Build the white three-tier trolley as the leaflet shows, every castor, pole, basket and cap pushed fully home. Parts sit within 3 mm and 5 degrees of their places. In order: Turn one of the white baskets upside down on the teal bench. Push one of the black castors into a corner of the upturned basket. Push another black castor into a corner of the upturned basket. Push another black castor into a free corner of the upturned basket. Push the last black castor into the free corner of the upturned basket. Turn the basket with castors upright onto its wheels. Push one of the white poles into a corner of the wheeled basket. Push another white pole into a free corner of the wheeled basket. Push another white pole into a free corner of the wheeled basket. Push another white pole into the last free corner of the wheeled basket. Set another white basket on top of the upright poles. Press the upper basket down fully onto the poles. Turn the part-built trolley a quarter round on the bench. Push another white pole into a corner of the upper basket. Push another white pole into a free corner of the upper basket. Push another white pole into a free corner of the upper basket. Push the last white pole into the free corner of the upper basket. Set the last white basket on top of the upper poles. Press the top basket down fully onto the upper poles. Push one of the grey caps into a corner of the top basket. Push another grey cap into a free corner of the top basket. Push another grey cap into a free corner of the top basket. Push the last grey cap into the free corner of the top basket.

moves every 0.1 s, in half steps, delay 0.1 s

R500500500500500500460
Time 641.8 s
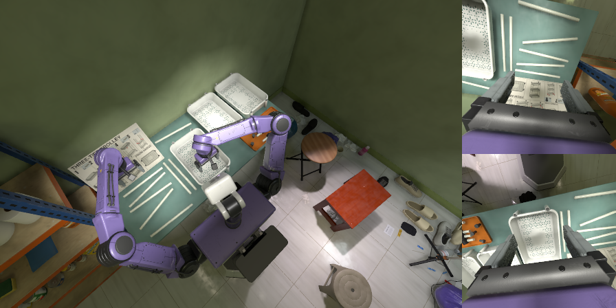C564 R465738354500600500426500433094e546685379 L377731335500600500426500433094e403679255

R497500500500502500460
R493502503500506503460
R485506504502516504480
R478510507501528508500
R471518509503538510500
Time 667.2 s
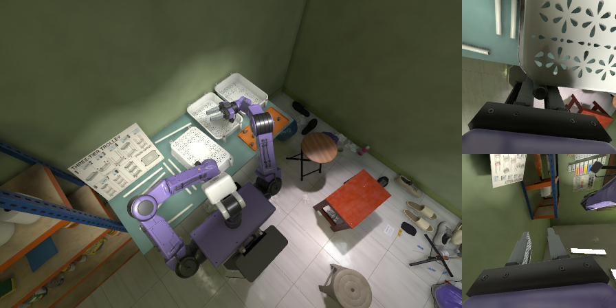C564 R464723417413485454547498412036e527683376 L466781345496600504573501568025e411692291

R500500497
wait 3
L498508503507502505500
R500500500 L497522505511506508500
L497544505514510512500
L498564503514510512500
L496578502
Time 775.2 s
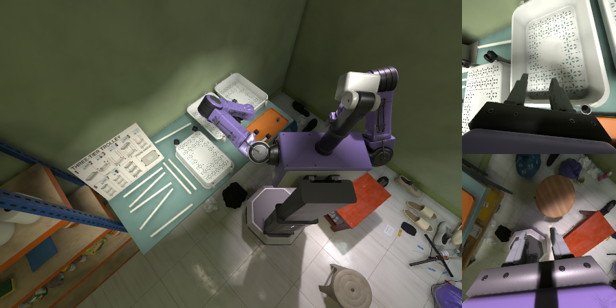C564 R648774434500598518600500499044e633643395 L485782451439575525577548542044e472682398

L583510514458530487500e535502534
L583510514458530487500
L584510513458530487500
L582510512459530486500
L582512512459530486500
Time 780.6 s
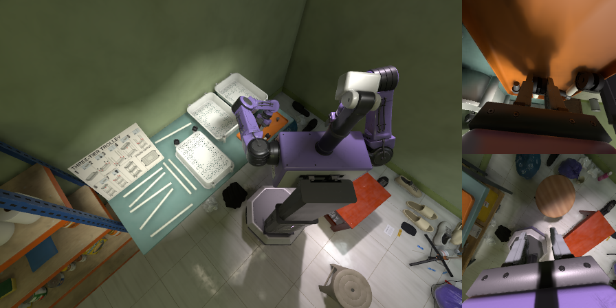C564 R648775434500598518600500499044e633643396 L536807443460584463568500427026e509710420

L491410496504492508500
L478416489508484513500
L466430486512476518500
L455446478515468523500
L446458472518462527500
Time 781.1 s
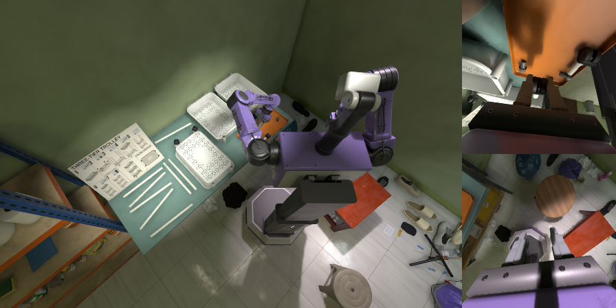C564 R648774434500598518600500499044e633643395 L533792442458583464573508432026e503698419

L441468466521460529500
L438472463523460531500
L437476461523460531500
L438478459521462532500e476464485
L440482457521462532500
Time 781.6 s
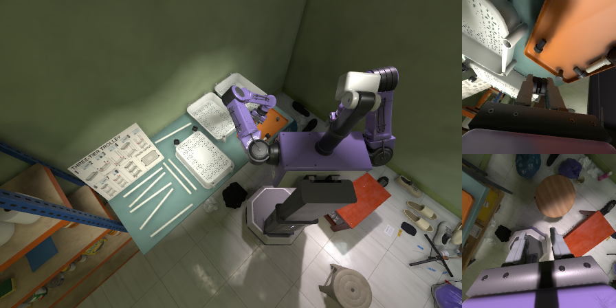C564 R648774434500598518600500499044e633643395 L522786436452580464584531455026e498688417

L440484457523462533500
L442484457523462533500
L442484457523462533500
L443484455523462533500
L445484454523462533500
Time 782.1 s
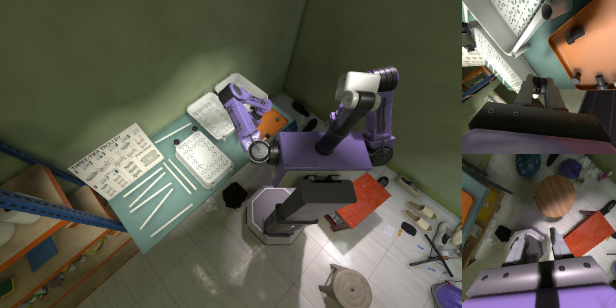C564 R648774434500598518600500499044e633643395 L511783428445574463583553483026e494682414

L445484454523462533500
L447486453523462533500
L447486453522464535500
L449486451522464535500e500478493
L449486451522464535500
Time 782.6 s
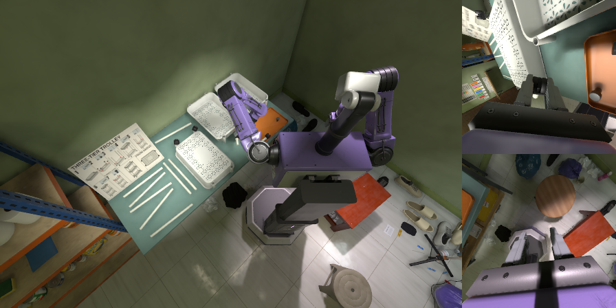C564 R648774434500598518600500499044e633643395 L501781420439569460572569508026e494676412

L450486453523464533500
L451488451523464533500
L451488451523464533500
L454488451522462535500
L454488451522462535500
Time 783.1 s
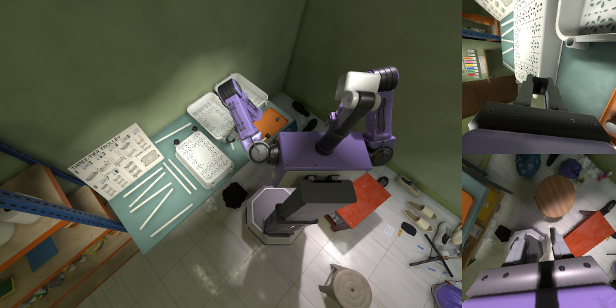C564 R648774434500598518600500499044e633643396 L491778410435560454548580537026e494672411

L456488452522462535500
L456488452522464535500
L457488450523464533500
L457490450523464533500e501490496
L457490450523464533500e501492496
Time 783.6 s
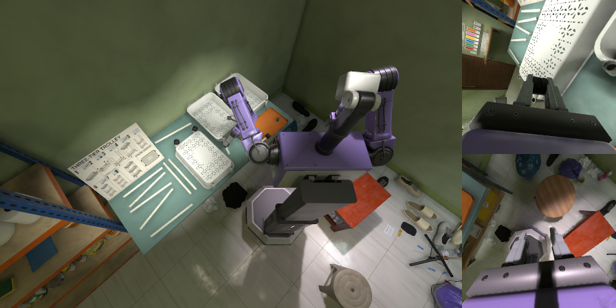C564 R648775434500598518600500499044e633643396 L483776401434553446519580557026e496669411

L460490450522464535500e498494496
L460490450522464535500e504494498
L462490449523464536500e504494498
L462492449523466536500
L462492449525466534500
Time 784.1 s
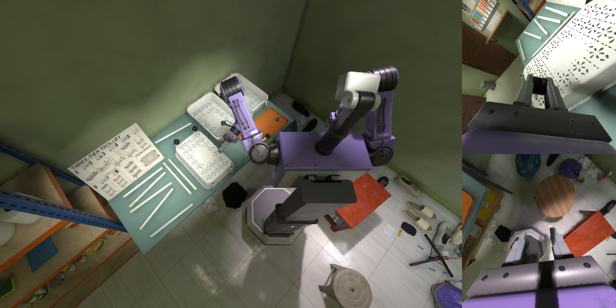C564 R648774434500598518600500499044e633643395 L475774391437547439486571569026e496667410

L462492449525466534500
L462492449525466534500
L464494450523466536500
L464494450523466536500
L465494449523466536500
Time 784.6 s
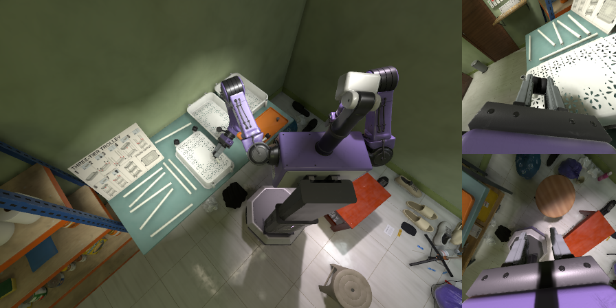C564 R648774434500598518600500499044e633643395 L468773382440543432456553572026e497666410

L465494449523466536500
L467496450523468536500e496502499
L467498450523468536500
L470498449525468537500
L471500448525468537500
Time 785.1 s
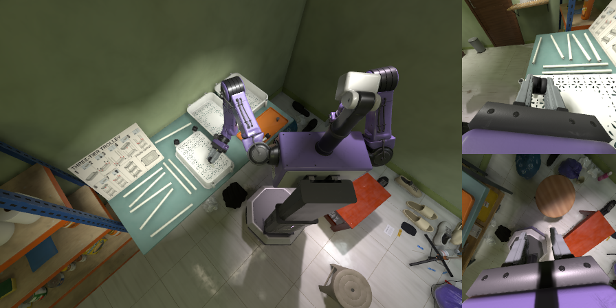C564 R648774434500598518600500499044e633643395 L461772372446541426431529567026e497666410

L472502449523470536500
L474506450520472534500
L478508455516478526500
L483508466512486518500
L491506479
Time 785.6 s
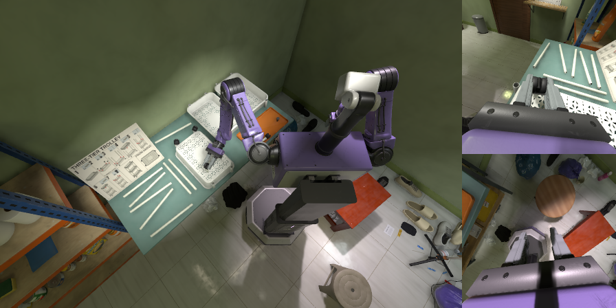C564 R648774434500598518600500499044e633643395 L457773364451540423417505556026e497668411

hold
L499500494500498503500
hold
hold
hold
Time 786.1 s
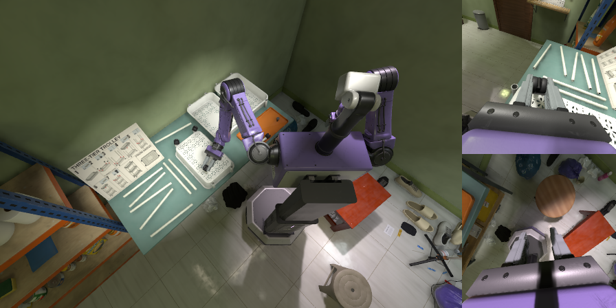C564 R648774434500598518600500499044e633643395 L456774361452540422415500553026e497670411

hold
L508502489e494500498
L517506475
L530510458
L539514442
L542514437
L540514440
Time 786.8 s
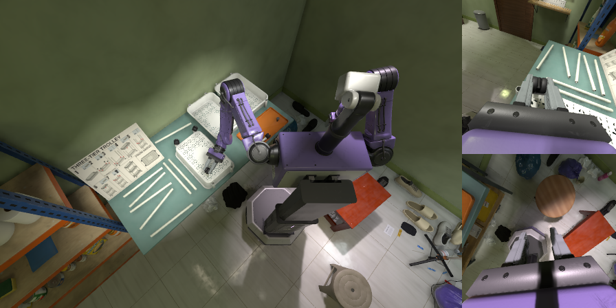C564 R648774434500598518600500499044e633643396 L459775356451540422415500553026e497671412

L533512453
L524510466
L515508479
L508510489
L503512495
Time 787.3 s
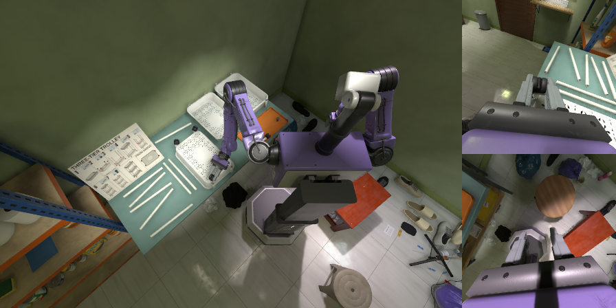C564 R648774434500598518600500499044e633643396 L465777347451540422415500553026e499676415

L501516498
L500518500e492518501
L500516500e490514500
hold
L500506500
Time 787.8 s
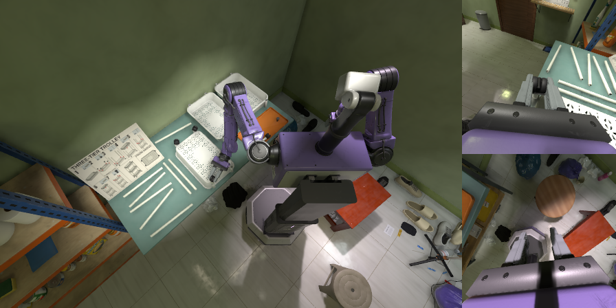C564 R648775434500598518600500499044e633643395 L465780346452539422415500553026e499679415

hold
hold
hold
L500506500501500498500
L500510500
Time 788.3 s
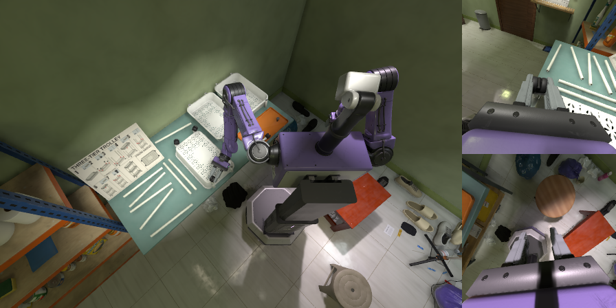C564 R648774434500598518600500499044e633643395 L465781346451539422415500553026e498680415

L500520500
L500526500
L500532500
L500534500
L500534500
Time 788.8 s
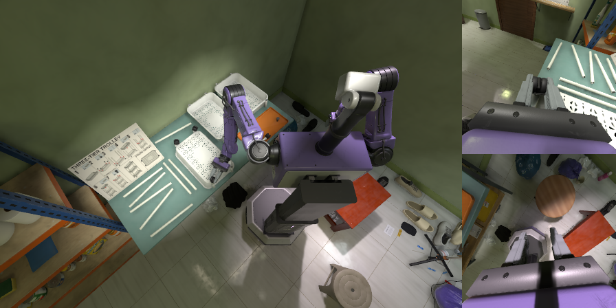C564 R648775434500598518600500499044e633643395 L465785347452540422415500553026e498683416

L500534500
L501528498
L500526500
hold
hold
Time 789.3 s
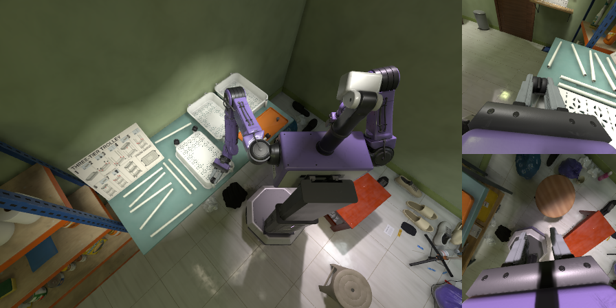C564 R649775434500598518600500499044e633643396 L465788347450538422415499553026e498688417

hold
hold
hold
hold
L500512497
L501508498502498497518
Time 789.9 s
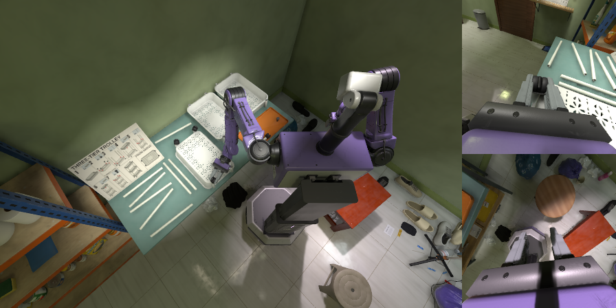C564 R649775434500598518600500499044e633643396 L465788347450538422415499553026e498688417

L500504500
L498500499
hold
L503492502
L508492506
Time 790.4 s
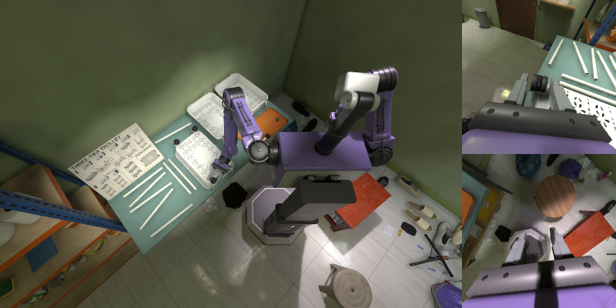C564 R648774434500598518600500499044e633643395 L465789347452540422415500553044e498688417

L510488514
L516478529e505466496
L526466543e507448493
L531462549e515446493
L531464546e515452493
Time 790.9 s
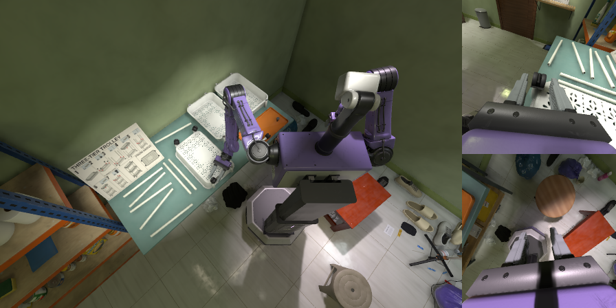C564 R648774434500598518600500499044e633643395 L468785351452540422415500553044e499684417

L521476532
L510486517
hold
hold
hold
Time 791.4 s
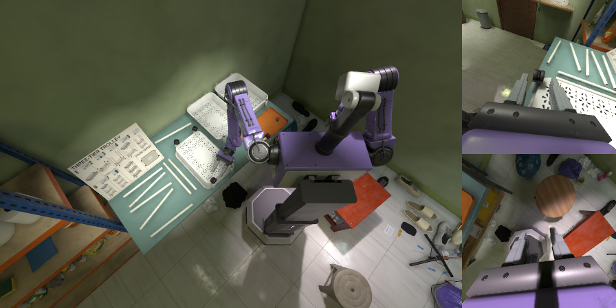C564 R648774434500598518600500499044e633643396 L471781356452540422415500553044e501677416

hold
L503496502500500500497
L505492503
L512486511504500498500
L519486518505500496500
L535492537512504494500
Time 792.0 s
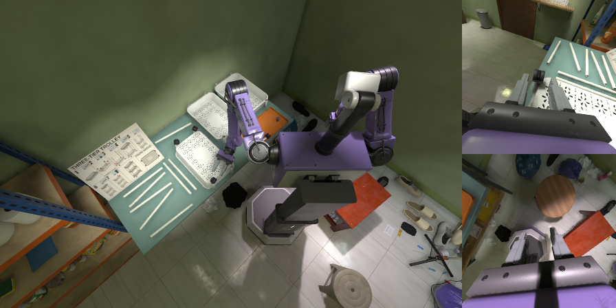C564 R648774434500598518600500499044e633643396 L472780357452541422415500553041e501676416

L552504554519508491500
L572520575528514488500
L587532591535518485500e543470498
L598542601539522483500
L606544607540522482500
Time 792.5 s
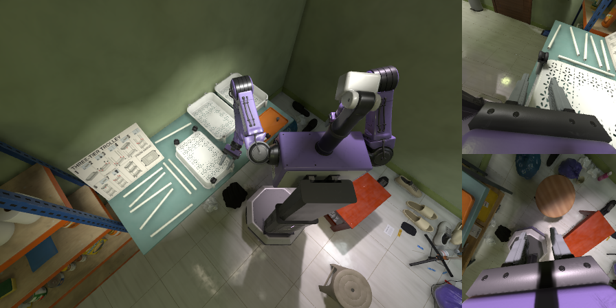C564 R648774434500598518600500499044e633643396 L483782369450554433419497558041e507669415

L608544610541522480500
L611542613542520478500e554484499
L614538612542518476500e548484497
L619534613540516474500e540486496
L621530613538514470500e532486496
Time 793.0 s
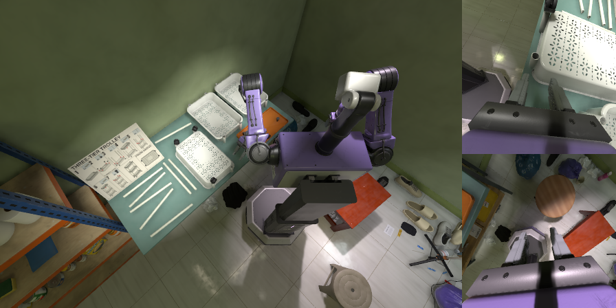C564 R648774434500598518600500499044e633643395 L503790390450575457427490567041e517666415

L621524613536514469500e523488495
L624518612534512465500
L625510610532510461500
L626502609529508459500
L626496609528508456500
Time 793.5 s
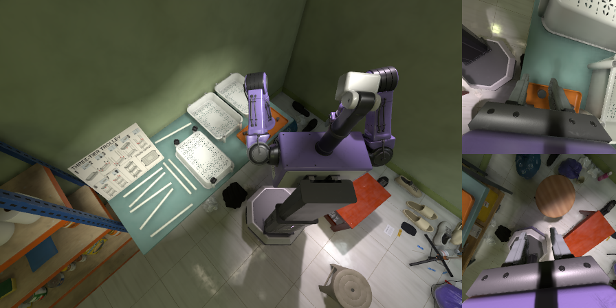C564 R648774434500598518600500499044e633643395 L524794408463590477430489571041e522664414

L626490606524508456500e473500500
L621484600521510456500e467506501
L610482590519508459500e466510503
L594482578517506465500e476510503
L571488560516504474500e485510504
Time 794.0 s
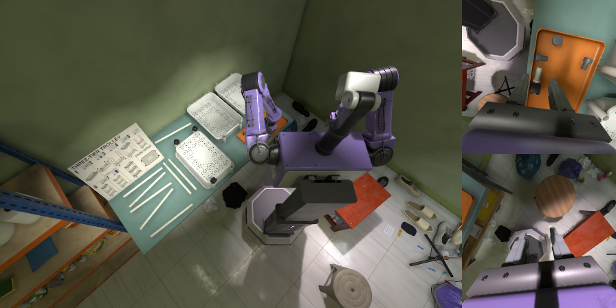C564 R648775434500598518600500499044e633643395 L549792429490599494432498574041e518664414

L549492542513502482500e493508503
L528496522e496504502
L514498512e500502500
hold
hold
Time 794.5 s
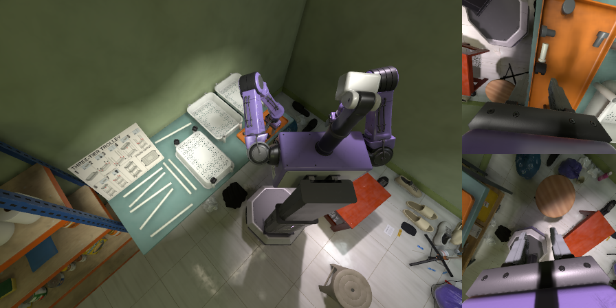C564 R648774434500598518600500499044e633643395 L557791435500600500433500574041e517665414

hold
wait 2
L497512500
L493528500
L492550501
L493566500500502500500
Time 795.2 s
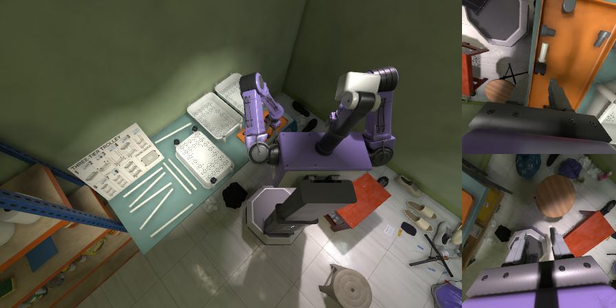C564 R648774434500598518600500499044e633643395 L557792435500600500433500574041e517666415

L494570501
L498564499
L498550499500500500500
L501536498
L500524500
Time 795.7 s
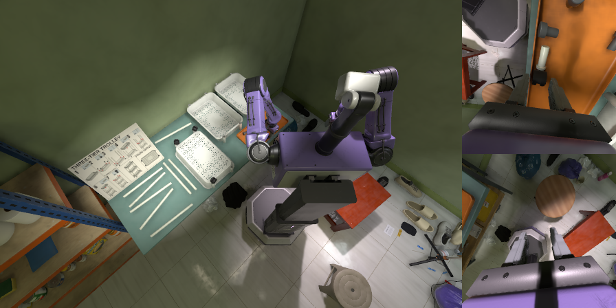C564 R648774434500598518600500499044e633643395 L556804435500600500434500575041e522674418

hold
hold
hold
hold
L500500500500500500460
hold
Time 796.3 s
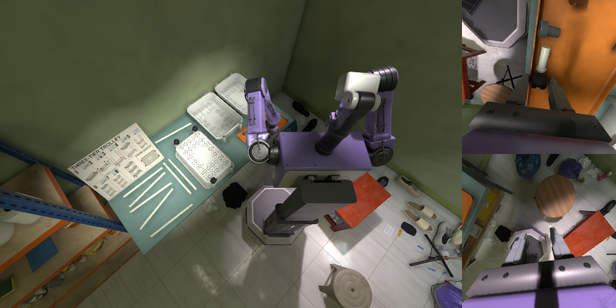C564 R648774434500598518600500499044e633643395 L556807435500600500434500575041e523676419

hold
hold
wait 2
L497498505
L490498510
L484498516
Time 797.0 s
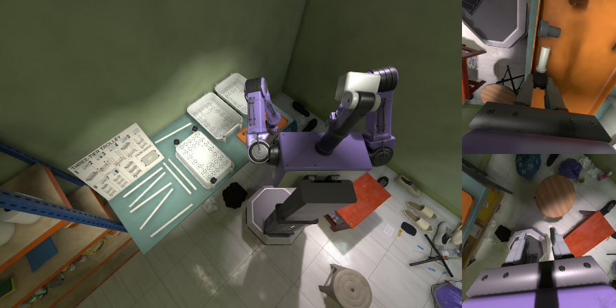C564 R648774434500598518600500499044e633643395 L556807435500600500434500575026e523676419

L483500517500500500518
L485502514
hold
hold
hold
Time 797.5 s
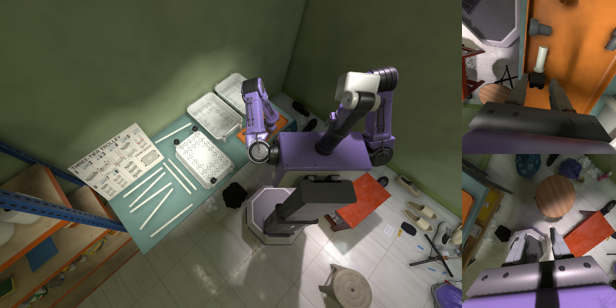C564 R648774434500598518600500499044e633643395 L553807438500600500434500575044e520677419

hold
L500498500
L500492500
L500482500
L500460500e480474491
L500440500
L500432500
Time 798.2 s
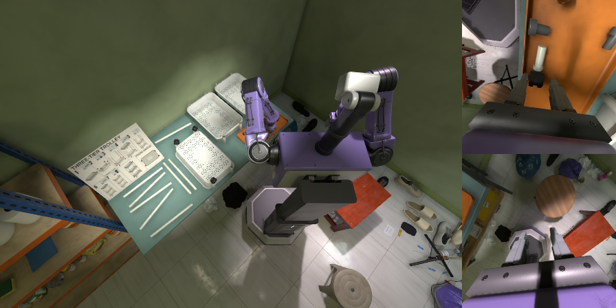C564 R648775434500598518600500499044e633643395 L553806438500600500434500575044e519676419

L501438498
L501458498
hold
hold
hold
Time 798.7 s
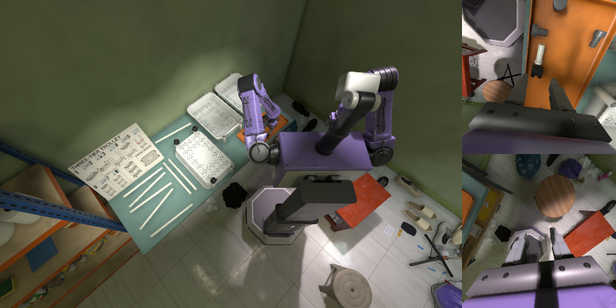C564 R648774434500598518600500499044e633643395 L553795438500600500434500575044e515668416

hold
L500498500498504499492
L502498501500510497500
L503496502499522494500
L506498502497534493500
